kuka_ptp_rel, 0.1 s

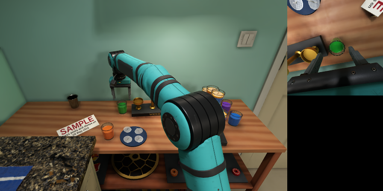R joints -22 25 71 0 83 26, 847 316 114, 0 -1 -100, 8 100 -1, 79. Base. Camera 46 242 609, 85 -5 -53, -8 -100 -2

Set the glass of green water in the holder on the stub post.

PTP_REL {A1 -0.04, A2 0.06, A3 0.04, A4 0.00, A5 -0.10, A6 0.04}
